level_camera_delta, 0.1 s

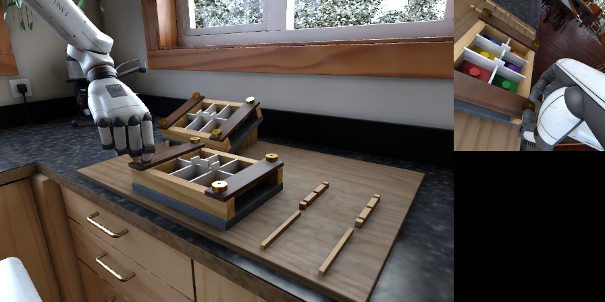R -212 246 647, 1 100 1, 63 0 -78, 7, tips 24 46 154, 25 87 156, 9 62 91, -14 58 81, -31 58 74. Base. Camera 334, -1 33 94, 100 3 0

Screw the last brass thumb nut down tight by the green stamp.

R501500501499553501493t503521489i504479488m500502499r500501499l500500499 B500500500
